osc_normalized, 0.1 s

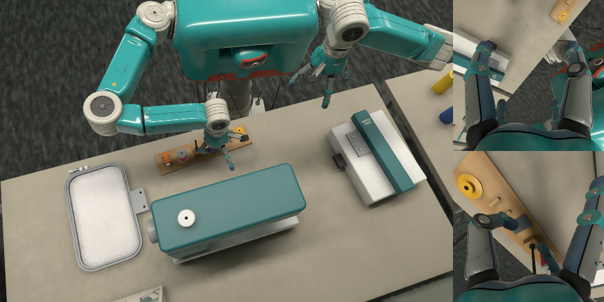R 358 -122 66, 2 -1 -100, 42 -91 2, 44, tips 0 -29 111, 96 0 109, 0 29 111, -96 0 108. L 319 154 348, 0 0 -100, 0 -100 0, 126, tips 0 73 123, 73 0 123, 0 -73 123, -73 0 123. Base. Camera 775 -164 1066, -37 7 -93, 12 99 2

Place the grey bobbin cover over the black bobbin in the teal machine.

[-0.009, -0.018, -0.042, -0.002, 0.004, -0.058, 0.30, 0.000, 0.000, 0.000, 0.000, 0.000, 0.000, 0.000, 0.000, 0.000, 0.000, 0.000, 0.000, 0.000, 0.000, 0.000, 0.000, 0.000, 0.000, -1.00, 0.000, 0.000, 0.000, 0.000, 0.000, 0.000, 0.000, 0.000, 0.000, 0.000, 0.000, 0.000, 0.000, 0.000, 0.000]
